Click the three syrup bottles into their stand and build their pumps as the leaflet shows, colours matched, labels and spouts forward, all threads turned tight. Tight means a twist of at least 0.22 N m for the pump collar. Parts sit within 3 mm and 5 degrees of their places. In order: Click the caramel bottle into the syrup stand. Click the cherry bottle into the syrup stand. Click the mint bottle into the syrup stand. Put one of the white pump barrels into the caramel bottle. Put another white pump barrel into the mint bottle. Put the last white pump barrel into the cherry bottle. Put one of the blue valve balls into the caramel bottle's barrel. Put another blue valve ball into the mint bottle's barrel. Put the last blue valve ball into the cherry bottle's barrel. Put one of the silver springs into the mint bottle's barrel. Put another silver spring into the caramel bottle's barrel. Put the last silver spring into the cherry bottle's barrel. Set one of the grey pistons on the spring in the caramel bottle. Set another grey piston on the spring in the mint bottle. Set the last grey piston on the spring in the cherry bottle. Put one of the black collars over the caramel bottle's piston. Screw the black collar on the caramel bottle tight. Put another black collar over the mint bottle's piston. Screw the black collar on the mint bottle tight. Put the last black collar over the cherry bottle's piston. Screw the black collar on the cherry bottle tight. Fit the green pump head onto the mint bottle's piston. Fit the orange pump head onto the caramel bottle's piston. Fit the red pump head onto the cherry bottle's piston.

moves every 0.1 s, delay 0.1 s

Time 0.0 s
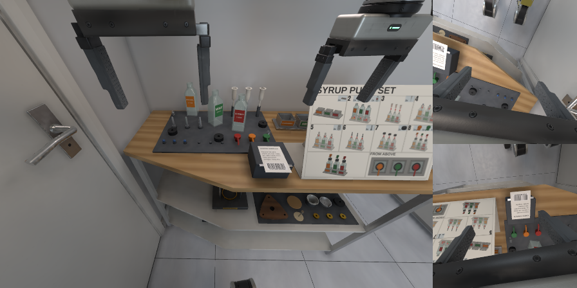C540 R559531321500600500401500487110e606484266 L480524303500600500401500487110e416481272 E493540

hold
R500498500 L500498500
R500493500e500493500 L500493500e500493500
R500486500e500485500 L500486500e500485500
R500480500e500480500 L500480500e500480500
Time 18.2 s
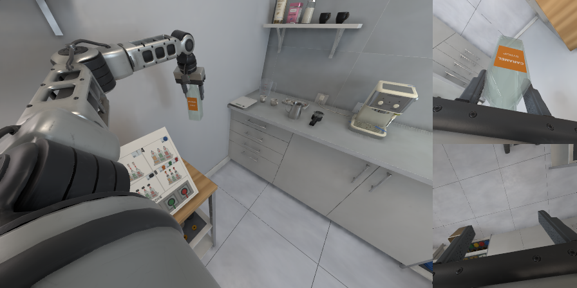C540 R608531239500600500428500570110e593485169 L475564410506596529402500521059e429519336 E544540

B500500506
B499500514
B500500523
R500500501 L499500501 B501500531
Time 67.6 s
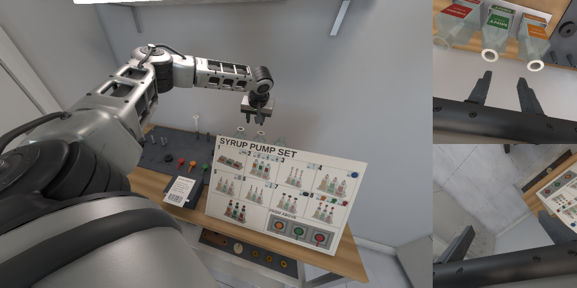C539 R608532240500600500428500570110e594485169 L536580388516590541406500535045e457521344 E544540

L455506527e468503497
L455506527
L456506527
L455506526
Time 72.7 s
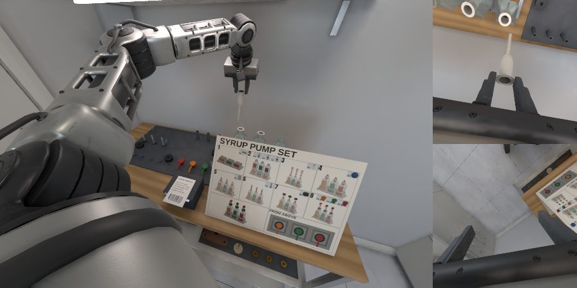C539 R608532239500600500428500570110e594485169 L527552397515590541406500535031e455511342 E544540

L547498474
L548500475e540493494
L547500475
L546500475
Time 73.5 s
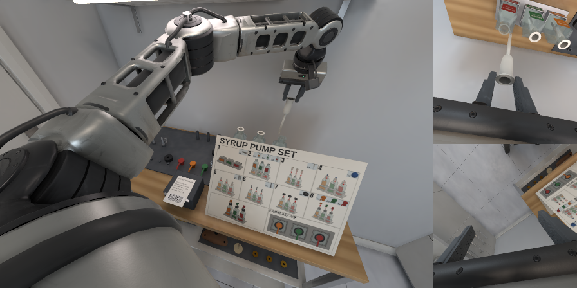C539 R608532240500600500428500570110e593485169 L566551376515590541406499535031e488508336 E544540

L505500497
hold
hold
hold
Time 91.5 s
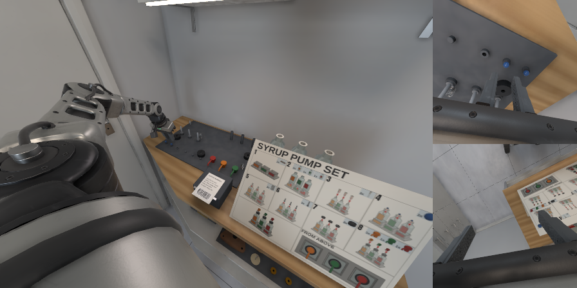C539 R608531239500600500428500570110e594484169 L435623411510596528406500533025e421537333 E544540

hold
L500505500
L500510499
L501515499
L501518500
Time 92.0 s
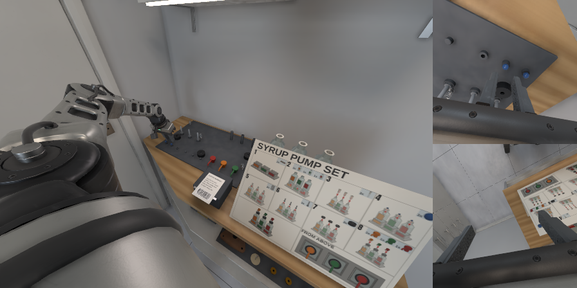C539 R608531240500600500428500570110e594484169 L435626411510596528406500533025e423538334 E544540

L500515500
L500509500
L500504500
hold
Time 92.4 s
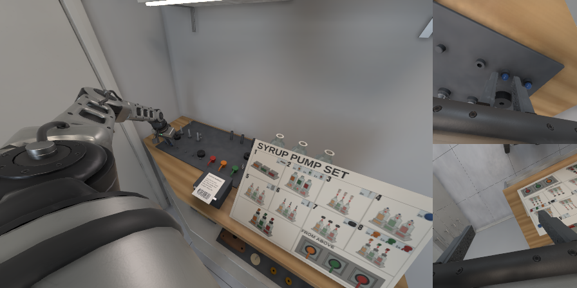C539 R608531239500600500428500570110e593484169 L435631411510596528406500533025e425540335 E544540

hold
L500500500500500500484
hold
hold
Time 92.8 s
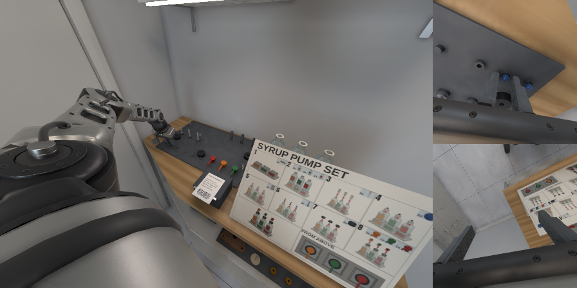C539 R608531240500600500428500570110e593484169 L435632411510596528406500533012e425541335 E544540

hold
hold
L500500500500500500497
L500500500500500500505
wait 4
L500492499
L502482499
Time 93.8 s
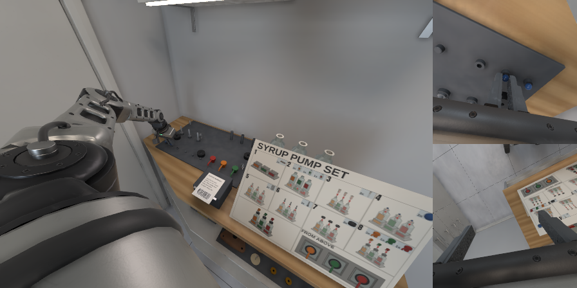C539 R608531239500600500428500570110e594484169 L435631411510596528406500533011e424540334 E544540

L510473497500501500500
L519469494
L530472491500501500500
L539478488500502500500
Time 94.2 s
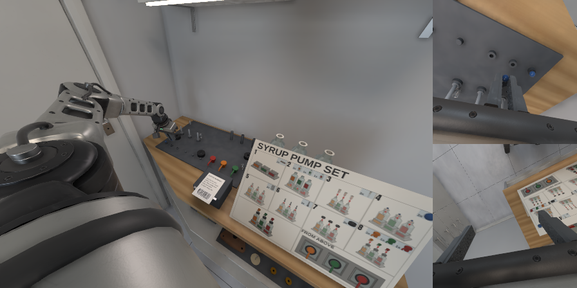C539 R608531239500600500428500570110e594484169 L439621410510596528406500534011e419536332 E544540

L545483486500503500500
L548486484500503500500
L549487484
L549487484499502500500e512494508
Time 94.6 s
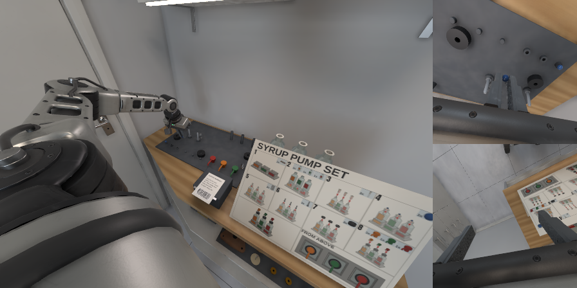C539 R608531240500600500428500570110e594484169 L461612403511595528407499538011e419533331 E544540

Re500497499 L550487484499503500500e516493510
Re499499500 L550487485500503499500e518493511
L549488484500503499500
L548487484500503500500
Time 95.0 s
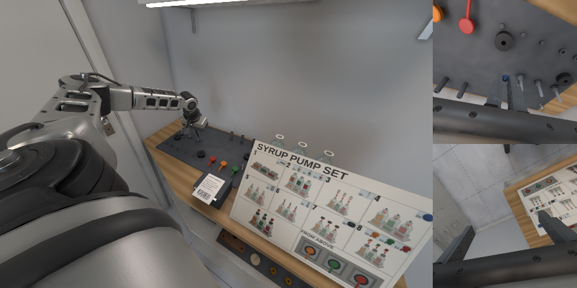C539 R608532240500600500428500570110e593484169 L481607397512596527409500541011e424532335 E544540

L548487484
L549486485500502500500
L550487484500503500500e532491511
L549487484499503500500e535490510
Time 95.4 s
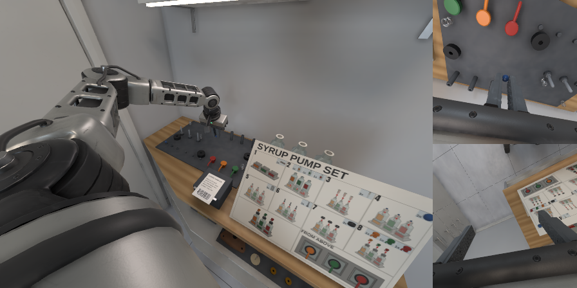C539 R608532240500600500428500570110e593484169 L505601389513596527410500545011e439528341 E544540

L549486484499503499500e535491508
L549487484500502499500
L549487485501502500500
L549488485500503500500
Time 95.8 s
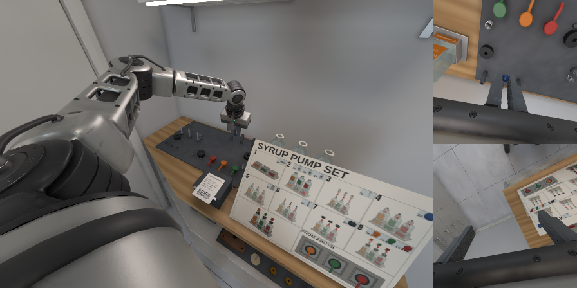C539 R608531240500600500428500570110e593484169 L527594382514596526412500548011e456524344 E544540

L549488484500503500500
L549489484500502500500e544495497
L550490484500502499500e545495494
L550491484500503499500e545497491
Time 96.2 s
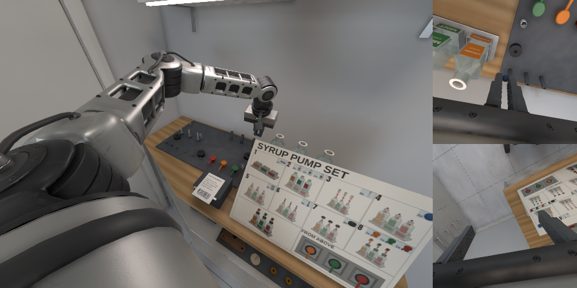C539 R608531240500600500428500570110e593484169 L546590376514596525414500551011e470523344 E544540

L549493484500503500500
L550494484501503500500
L550496484501503499500
L546497485
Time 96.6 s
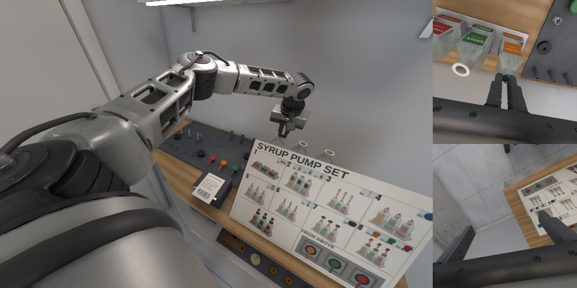C539 R608531239500600500428500570110e593484169 L572586368516596525416500555011e496524336 E544540

L533497490500501500500
L520498494500501500500
L510499497
L505500499
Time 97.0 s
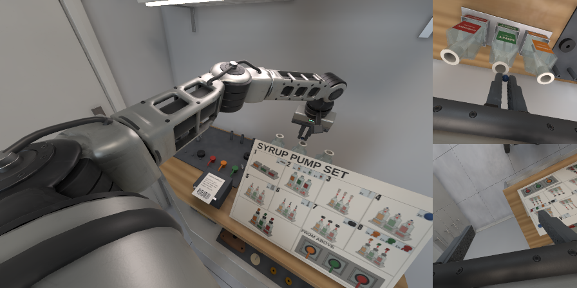C539 R608531240500600500428500570110e593484169 L585585363516596524417500556011e507526329 E544540

L503500500
hold
hold
hold
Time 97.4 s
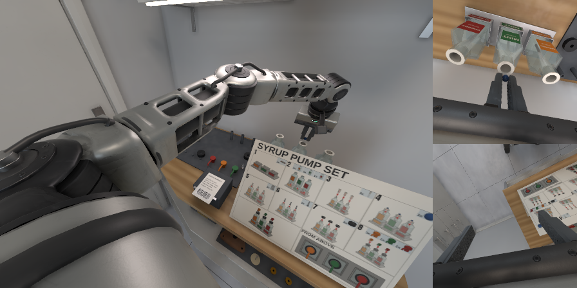C539 R608531240500600500428500570110e593484169 L586585363517596524417500556011e508526329 E544540

L500504500
L500508499
L500510499
L500509500
L500506500
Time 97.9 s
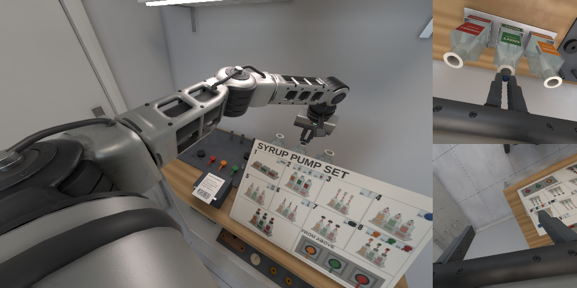C539 R608531240500600500428500570110e593484169 L586588363517596524417500556011e508528329 E544540

L500502500500501500514
hold
hold
hold
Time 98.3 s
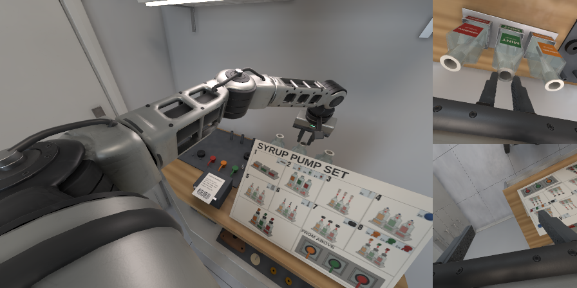C539 R608531239500600500428500570110e593484169 L586589363517596524418500557025e508529329 E544540

hold
hold
L499493500e499491500
L496485501e495488503
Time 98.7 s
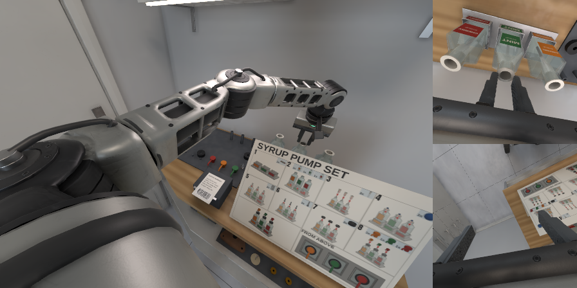C539 R608531239500600500428500570110e593484169 L586589363517596524418500557025e508529329 E544540

L488480504500499500500e486488509
L479481508e477486514
L468490512501498500500
L459501514501498499500
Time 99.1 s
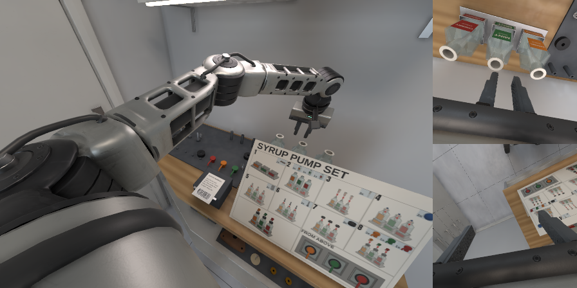C539 R608531239500600500428500570110e593484169 L576581366517595525417500555025e498522335 E544540

L454508516501498499500
L451510517501498500500e454499517
L451511517501498500500e454497512
L451511516501497499500
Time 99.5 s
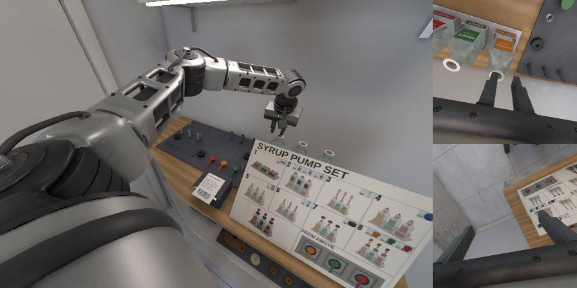C539 R608532239500600500428500570110e593484169 L558585372517595527415500553025e482521341 E544540

L451512516
L451512517500498500500
L451513517501497500500
L452514517
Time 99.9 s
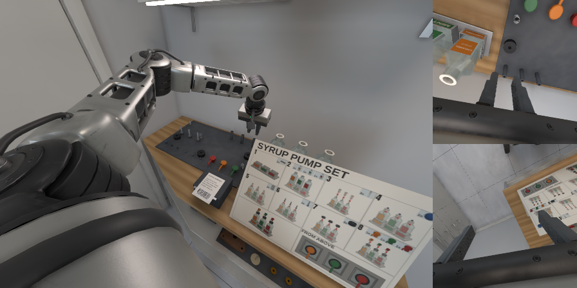C539 R608531239500600500428500570110e593484169 L536590380517594529413500550025e461522344 E544540

L452514517501498500500e460505495
L452514517501497499500e462505493
L452514517501497499500e463507491
L452515516501498500500
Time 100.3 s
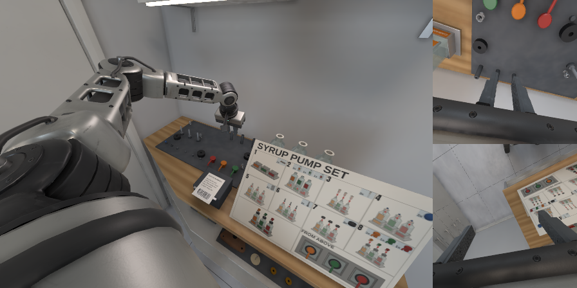C539 R608531239500600500428500570110e593484169 L512597388517593532411501546025e439527341 E544540

L452515516501498500500
L452515517501498500500
L452514517501498500500
L452514517502497499500
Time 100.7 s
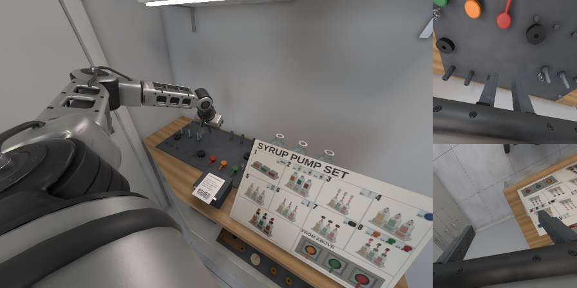C539 R608531239500600500428500570110e593484169 L490603396516593534410500544025e426531336 E544540

L452514516
L451514517501498500500
L452514517501497500500
L452514517501497500500
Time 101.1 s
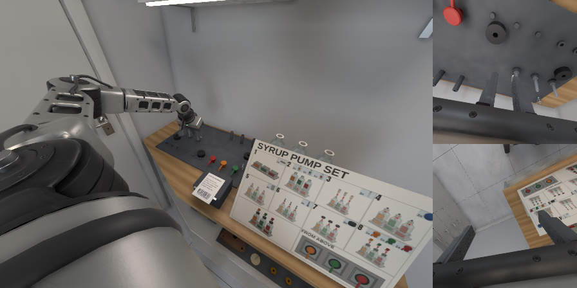C539 R608531239500600500428500570110e593484169 L471609402516592536409500541025e419533332 E544540

L452514516502498499500
L452515516502498499500
L451515517501497500500
L452514517501497500500
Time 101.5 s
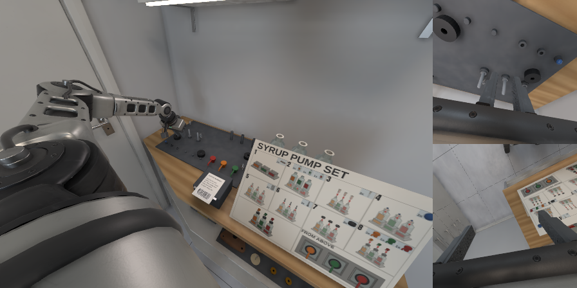C539 R608531240500600500428500570110e593484169 L449616409516591538407500537025e415534328 E544540

L453514516501498500500
L456513515501498500500
L468509511
L482505507501499500500
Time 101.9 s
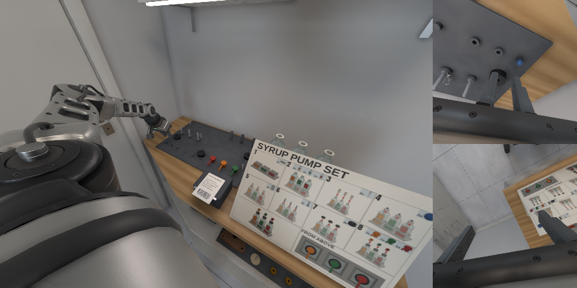C539 R608531239500600500428500570110e593484169 L428622416515590540406500534025e419537331 E544540

L491503504
L494502502
hold
hold
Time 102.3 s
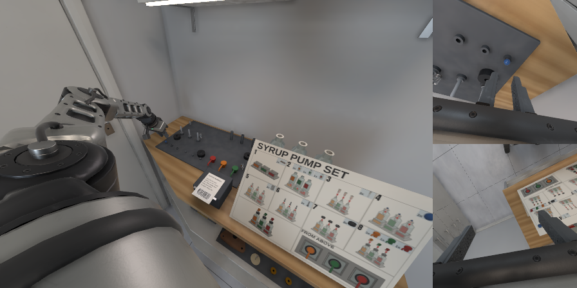C539 R608531239500600500428500570110e593484169 L425623417514590541406500533025e420539332 E544540

L500500500
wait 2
L500505500
L501511499
L501516499
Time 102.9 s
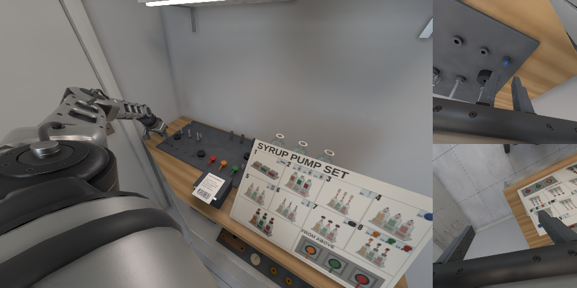C539 R608531240500600500428500570110e593484169 L425625417514590541406500534025e421540332 E544540

L500518500
L500515500
L500509500
L500504500
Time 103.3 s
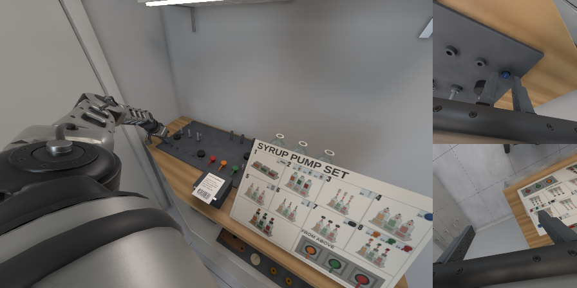C539 R608531239500600500428500570110e593484169 L426631417514590541406500533025e424543333 E544540

hold
hold
L500500500500500500484
hold
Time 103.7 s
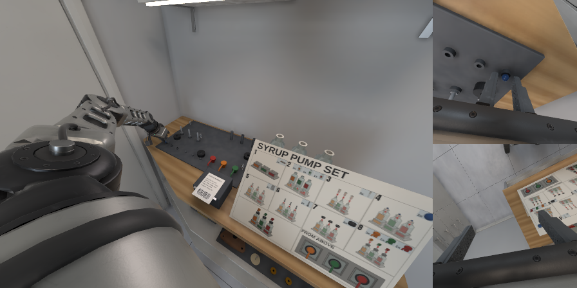C539 R608531239500600500428500570110e593484169 L426632417514590541406500533025e424544334 E544540

hold
hold
L500501500
L500501500500500500497
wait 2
L501492500
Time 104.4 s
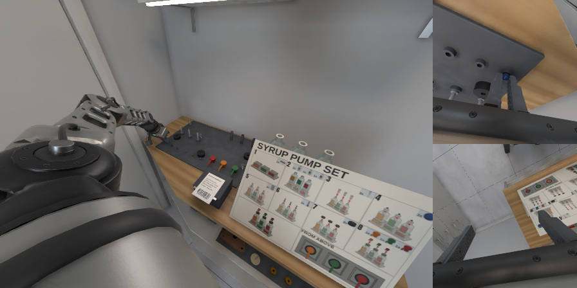C539 R608531240500600500428500570110e593484169 L425631417514590541406500533011e424544334 E544540

L502483499
L508473496500501500500
L517468493
L528471490500502500500
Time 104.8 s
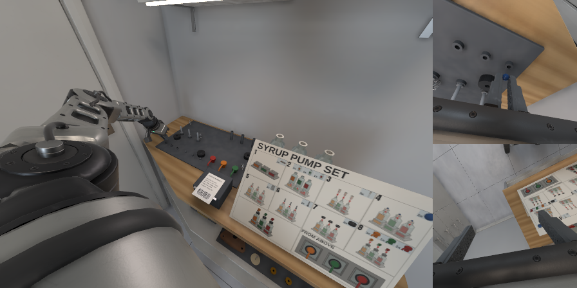C539 R608531240500600500428500570110e593484169 L428623416515590541406500534011e417537330 E544540

L538477486500503500500
L544482484500503500500
L546484483500503500500
L547485483500504500500
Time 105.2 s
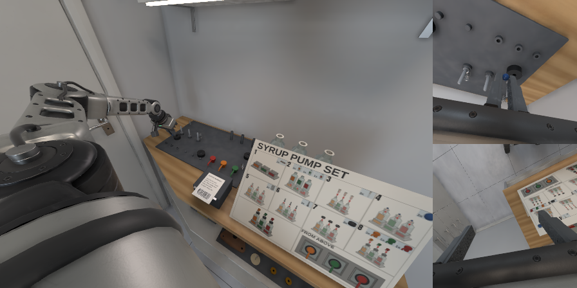C539 R608531240500600500428500570110e593484169 L446613410516590540408500538011e412534326 E544540

L547485482500504500500
L548485482500504499500
L547486482500503499500
L547486482499503500500
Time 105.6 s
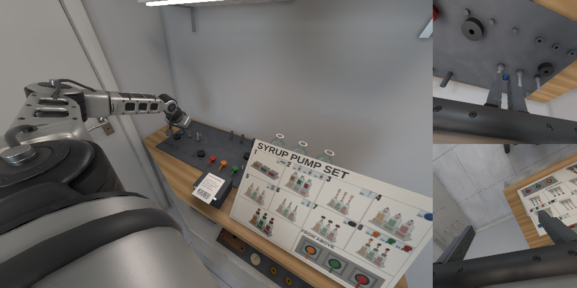C539 R608531240500600500428500570110e593484169 L467606402519590540410500543011e414534327 E544540

L548485483499504500500
L548485483500504500500
Re500500500 L547486482500504500500e519495513
L547485482500504500500e522493514
